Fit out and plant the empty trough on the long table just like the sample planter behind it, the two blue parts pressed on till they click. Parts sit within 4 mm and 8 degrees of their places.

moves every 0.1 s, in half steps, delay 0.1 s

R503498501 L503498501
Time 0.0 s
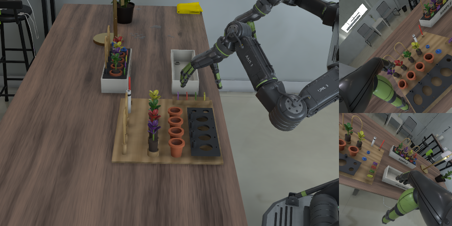C529 R577688732500600500403500523096t515488623i521606624m504606625r487607622l472604602e636656794 L532689635500600500597500477096t515512623i521394624m504394625r487393622l472396602e590680575

B503503503
B510511511
B520522521
B529531530
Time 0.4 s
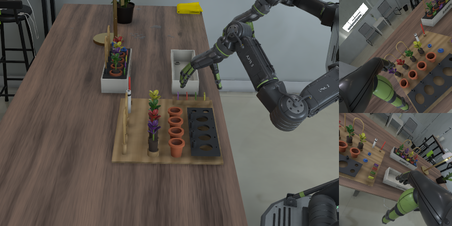C529 R574688729499600499402499521096t515488623i521606624m504606625r487607622l472604602e632656792 L530688631500600499598500479096t515512623i521394624m504394625r487393622l472396602e589680572

B536539536
B540544541
B540545542
B537541540
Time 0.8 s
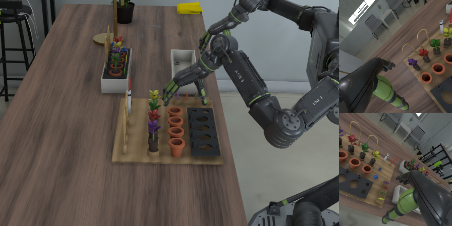C529 R544689698500600500400500508096t515488623i521606624m504606625r487607622l472604602e593656768 L513689596501600500600499492096t515512623i521394624m504394625r487393622l472396602e581680545

B533536534
B526529527
B517519518
B507508509
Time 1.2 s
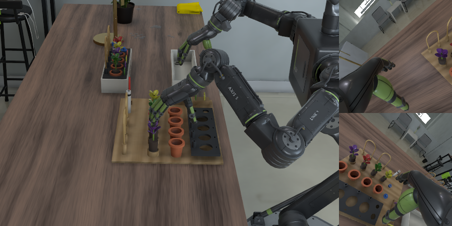C529 R529688678500600500400500500096t515488623i521606624m504606625r487607622l472604602e574656754 L507689573501600500600499500096t515512623i521394624m504394625r487393622l472396602e578680529

hold
hold
hold
hold
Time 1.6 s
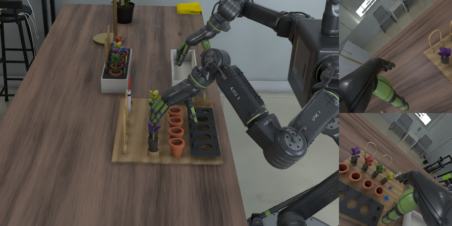C529 R529688677500600500400500499096t515488623i521606624m504606625r487607622l472604602e571656751 L508688573500600500600500500096t515512623i521394624m504394625r487393622l472396602e578680527

hold
hold
hold
hold
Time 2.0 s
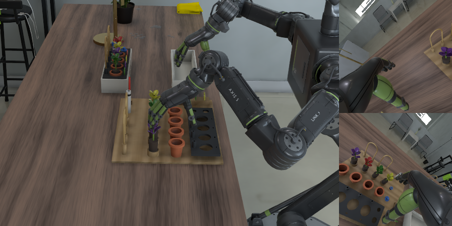C529 R528688676500600500400500499096t515488623i521606624m504606625r487607622l472604602e571656751 L507689572501600500600499501096t515512623i521394624m504394625r487393622l472396602e578680527

hold
hold
Rr500499500
Ri501500500m501500500r500482501l500495503
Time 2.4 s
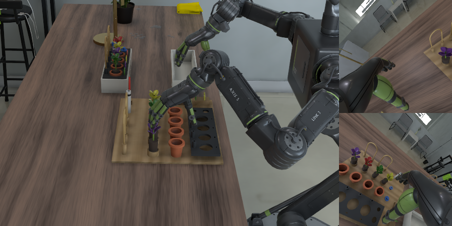C529 R528688676500600500400500499096t515488623i521606624m504606625r487607622l472604602e571656751 L507689572501600500600499501096t515512623i521394624m504394625r487393622l472396602e578680527

Ri502500500r501452490l503467506
Ri502500500m502500500r502438461l507440489
Rr502456449l507443460
Rl502471455
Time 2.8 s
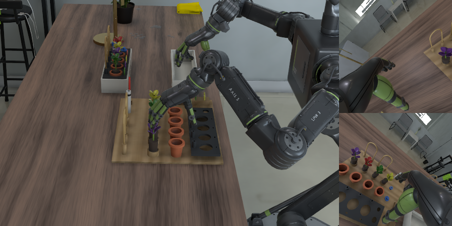C529 R528688676500600500400500499096t515488623i523605624m506606625r489547598l477555601e571656751 L507689572501600500600499501096t515512623i521394624m504394625r487393622l472396602e578680527

Rr501498481
Rl500501489
R503498501500498500500t500501500i501499500m500499500r500500495l501500495 L503498501
R502496499500488500500 L508498494500498500500
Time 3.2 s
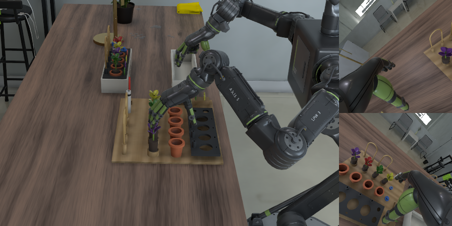C529 R528688676500600500400500499096t515488623i523605624m506606625r490540568l478539562e571656751 L507689572501600500600499501096t515512623i521394624m504394625r487393622l472396602e578680527

R503492498500478500500r500500499 L519498485
R504496492500470500500 L536498471500494500500
R505504487500466500500 L550498456500490500500
R508516480498464501500 L563498443500488500500
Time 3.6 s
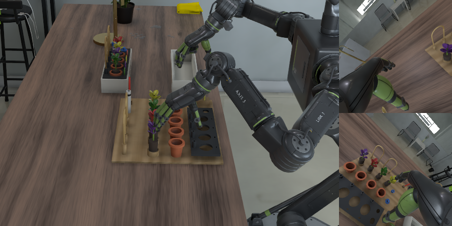C529 R529688675500600500402500481096t515489623i524604624m506606625r490540566l479539559e572657752 L512689567501600500600499504096t515512623i521394624m504394625r487393622l472396602e582680523

R509526474498464501500 L572498435500486500500
R512536468500464500500 L576498434500486500500
R514544464500464500500 L576498434500486500500
R513548462500464500500 L573498433500486500500
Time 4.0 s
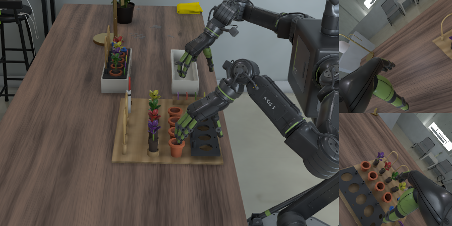C529 R531696668500600500412500452096t515489623i524604624m506606625r490540566l479539559e573662753 L529689551500600500599500516096t515512623i521394624m504394625r487393622l472396602e607673510

R512546465500466500500 L572498435500486500500
R512542468498466501500 L567498442500488500500
R511540471498464501500e496518493 L560496450500490500500e614388512
R510540472498464501500 L545496462500492500500e577428518
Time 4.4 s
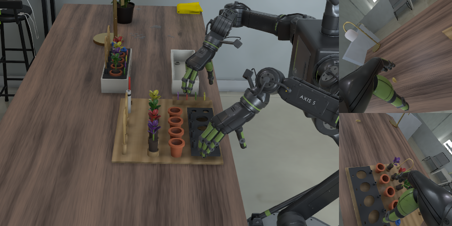C529 R533705661500600500426500433096t515489623i524604624m506606625r490540566l479539559e571667751 L541689538500600500597500524096t515512623i521394624m504394625r487393622l472396602e629655506

R508540473500464500500 L528496476500494500500
R509540470500466500500 L512498489
R509544467500466500500
R511550463500466500500
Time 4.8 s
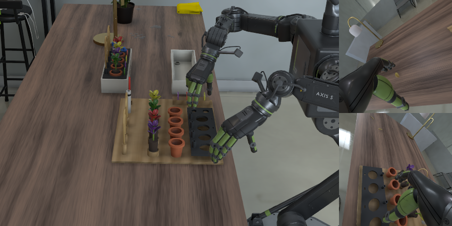C529 R535715653500600500449500414096t515489623i524604624m506606625r490540566l479539559e568672747 L546689534500600500596500527096t515512623i521394624m504394625r487393622l472396602e640645509

R513554462500466500500 L501498502
R512552465498464501500
R511546471498464501500
R509538477500464500500
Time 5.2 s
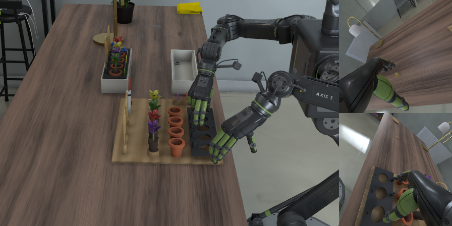C529 R537726645500600500473500404096t515489623i524604624m506606625r490540566l479539559e565679741 L546689534500600500596500527096t515512623i521394624m504394625r487393622l472396602e640645509

R508530483500464500500
R505524489497466499500
R502516496498470501500e493504486
R502506499500482500500
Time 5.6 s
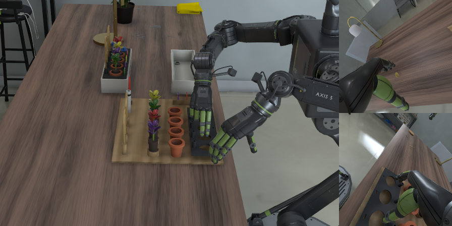C529 R538732642500600500496500400096t515489623i524604624m506606625r490540566l479539559e563681737 L546689534500600500596500527096t515512623i521394624m504394625r487393622l472396602e640645509

R501500502500494500500
R501500502
hold
R501498502
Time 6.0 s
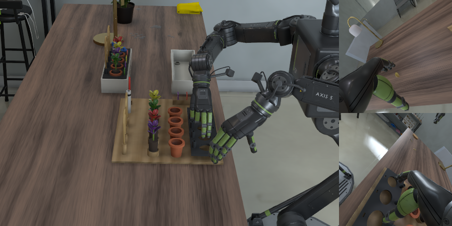C529 R538733641500600500501500400096t515489623i524604624m506606625r490540566l479539559e562681736 L546689534500600500596500527096t515512623i521394624m504394625r487393622l472396602e640645509

hold
hold
hold
hold
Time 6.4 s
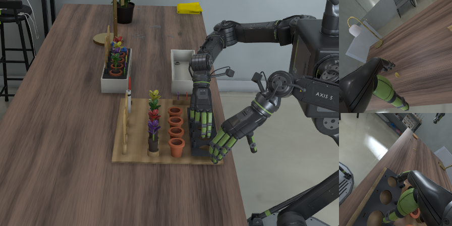C529 R538733641500600500501500400096t515489623i524604624m506606625r490540566l479539559e562681736 L546689534500600500596500527096t515512623i521394624m504394625r487393622l472396602e640645509

R502496503 L502496503
hold
R502498503 L502496503
L502496503
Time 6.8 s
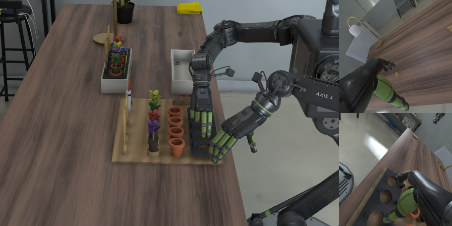C529 R538732642500600500501500400096t515489623i524604624m506606625r490540566l479539559e562681736 L546689534500600500596500527096t515512623i521394624m504394625r487393622l472396602e640645509

hold
R501498502
hold
hold
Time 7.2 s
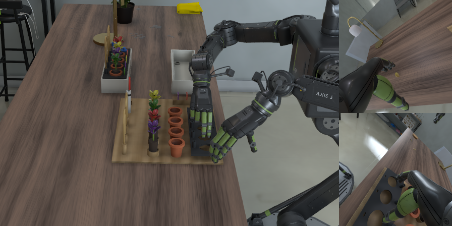C529 R538732642500600500501500400096t515489623i524604624m506606625r490540566l479539559e562681736 L546689534500600500596500527096t515512623i521394624m504394625r487393622l472396602e640644509

hold
hold
hold
hold
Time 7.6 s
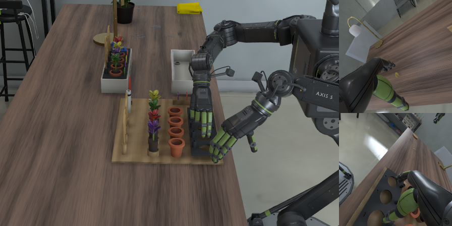C529 R538732642500600500501500400096t515489623i524604624m506606625r490540566l479539559e562681736 L546689534500600500596500527096t515512623i521394624m504394625r487393622l472396602e640644509

hold
hold
hold
hold
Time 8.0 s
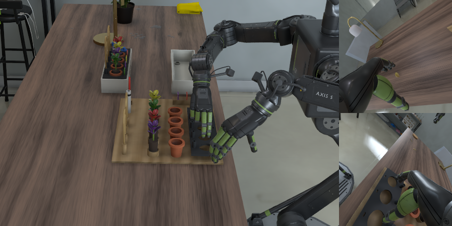C529 R538732642500600500501500400096t515489623i524604624m506606625r490540566l479539559e562681736 L546689534500600500596500527096t515512623i521394624m504394625r487393622l472396602e640644509

hold
hold
hold
hold
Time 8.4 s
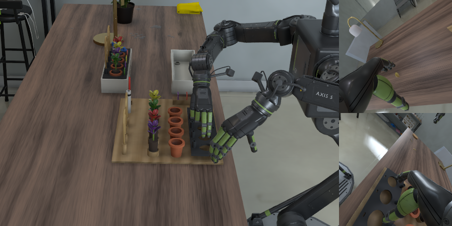C529 R538732642500600500501500400096t515489623i524604624m506606625r490540566l479539559e562681736 L546689534500600500596500527096t515512623i521394624m504394625r487393622l472396602e640644509

hold
hold
hold
hold
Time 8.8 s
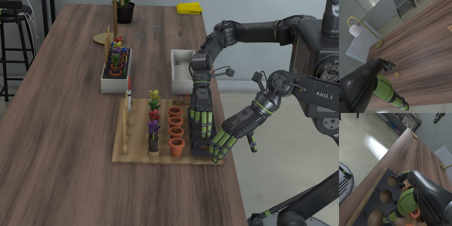C529 R538732642500600500501500400096t515489623i524604624m506606625r490540566l479539559e562681736 L546689534500600500596500527096t515512623i521394624m504394625r487393622l472396602e640644509

hold
hold
hold
hold
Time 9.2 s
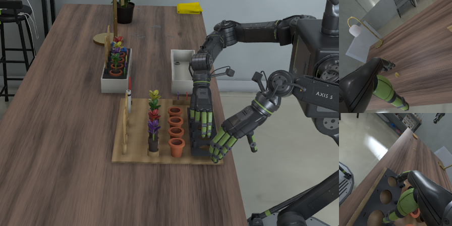C529 R538732642500600500501500400096t515489623i524604624m506606625r490540566l479539559e562681736 L546689534500600500596500527096t515512623i521394624m504394625r487393622l472396602e640644509

hold
hold
hold
hold
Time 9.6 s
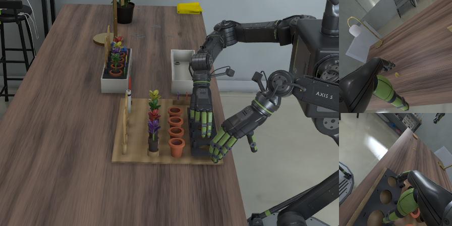C529 R538732642500600500501500400096t515489623i524604624m506606625r490540566l479539559e562681736 L546689534500600500596500527096t515512623i521394624m504394625r487393622l472396602e640644509

hold
hold
hold
hold
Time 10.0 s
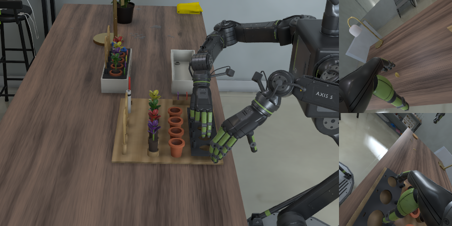C529 R538732642500600500501500400096t515489623i524604624m506606625r490540566l479539559e562681736 L546689534500600500596500527096t515512623i521394624m504394625r487393622l472396602e640644509

hold
hold
hold
hold
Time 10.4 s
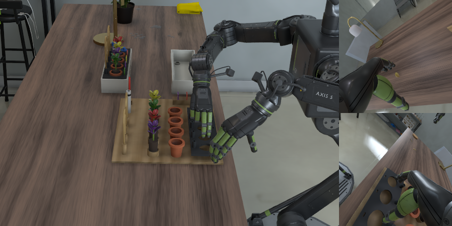C529 R538732642500600500501500400096t515489623i524604624m506606625r490540566l479539559e562681736 L546689534500600500596500527096t515512623i521394624m504394625r487393622l472396602e640644509

hold
hold
hold
hold
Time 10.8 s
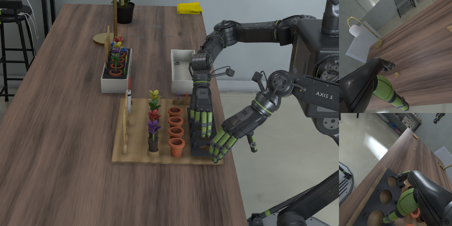C529 R538732642500600500501500400096t515489623i524604624m506606625r490540566l479539559e562681736 L546689534500600500596500527096t515512623i521394624m504394625r487393622l472396602e640644509

hold
hold
hold
hold
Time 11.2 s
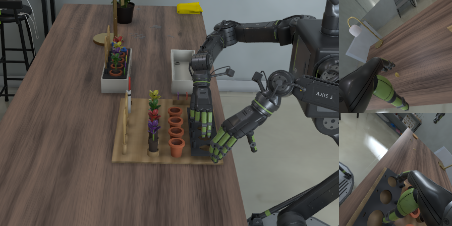C529 R538732642500600500501500400096t515489623i524604624m506606625r490540566l479539559e562681736 L546689534500600500596500527096t515512623i521394624m504394625r487393622l472396602e640644509

hold
hold
hold
hold
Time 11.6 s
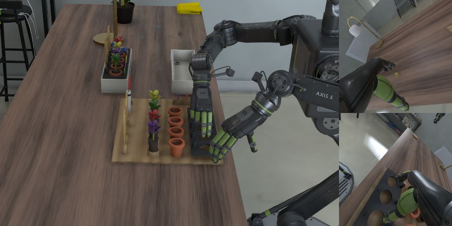C529 R538732642500600500501500400096t515489623i524604624m506606625r490540566l479539559e562681736 L546689534500600500596500527096t515512623i521394624m504394625r487393622l472396602e640644509

hold
hold
hold
hold
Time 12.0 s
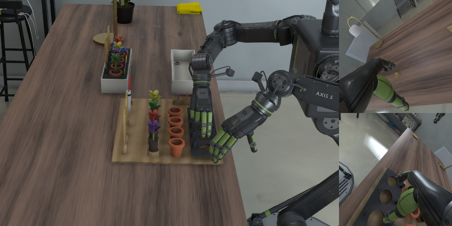C529 R538732642500600500501500400096t515489623i524604624m506606625r490540566l479539559e562681736 L546689534500600500596500527096t515512623i521394624m504394625r487393622l472396602e640644509

hold
hold
hold
hold
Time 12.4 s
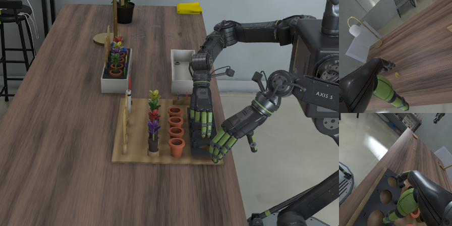C529 R538732642500600500501500400096t515489623i524604624m506606625r490540566l479539559e562681736 L546689534500600500596500527096t515512623i521394624m504394625r487393622l472396602e640644509

hold
hold
hold
hold
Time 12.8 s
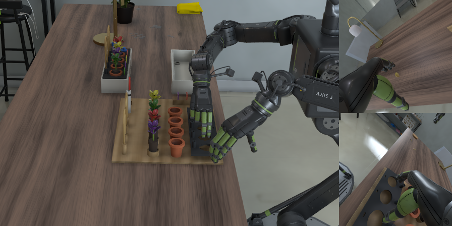C529 R538732642500600500501500400096t515489623i524604624m506606625r490540566l479539559e562681736 L546689534500600500596500527096t515512623i521394624m504394625r487393622l472396602e640644509

hold
hold
hold
hold
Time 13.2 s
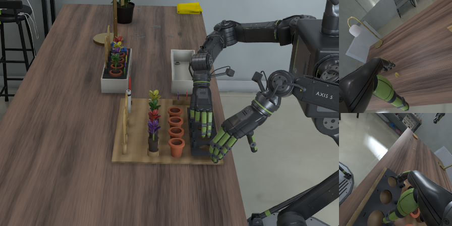C529 R538732642500600500501500400096t515489623i524604624m506606625r490540566l479539559e562681736 L546689534500600500596500527096t515512623i521394624m504394625r487393622l472396602e640644509

hold
hold
hold
hold
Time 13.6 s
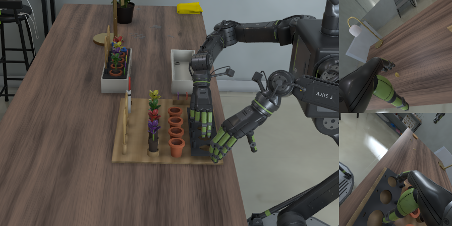C529 R538732642500600500501500400096t515489623i524604624m506606625r490540566l479539559e562681736 L546689534500600500596500527096t515512623i521394624m504394625r487393622l472396602e640644509

hold
hold
hold
hold
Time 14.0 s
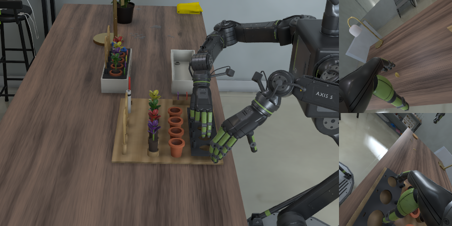C529 R538732642500600500501500400096t515489623i524604624m506606625r490540566l479539559e562681736 L546689534500600500596500527096t515512623i521394624m504394625r487393622l472396602e640644509

hold
hold
hold
hold
